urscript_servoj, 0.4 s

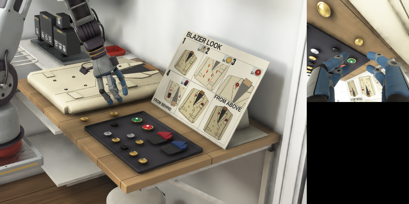R joints -24 26 127 -53 31 30, 744 93 80, 27 -33 -91, 75 66 -1, 42, tips 18 -29 147, 18 29 147, -18 29 147, -18 -29 147. Torso joints 399. Camera -33 -1248 744, 52 75 -40, 83 -56 3
servoj([-0.4231, 0.4487, 2.2188, -0.9189, 0.5413, 0.5160])
rq_move(169)
set_thumb([0.018, -0.029, 0.147])
set_index([0.018, 0.029, 0.147])
set_middle([-0.018, 0.029, 0.147])
set_ring([-0.018, -0.029, 0.147])
set_torso([0.399])

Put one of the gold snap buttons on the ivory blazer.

servoj([-0.4293, 0.5143, 2.2162, -1.0263, 0.5219, 0.6580])
rq_move(166)
set_index([0.018, 0.030, 0.147])
set_middle([-0.018, 0.030, 0.147])
set_ring([-0.018, -0.030, 0.147])
